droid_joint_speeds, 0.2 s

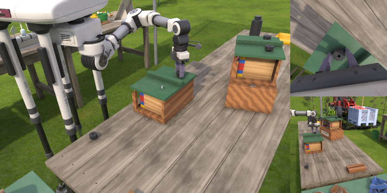R joints -82 109 80 116 68 91 -73, 634 144 170, 0 0 -100, 61 -80 0, 43. Torso joints 571. Base. Camera 905 -844 672, -36 77 -53, 91 40 -5

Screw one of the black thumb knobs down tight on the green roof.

[0.01, -0.04, -0.01, 0.00, 0.03, 0.03, -1.99, 0.98, 0.005, 0.000, 0.000, 0.00]
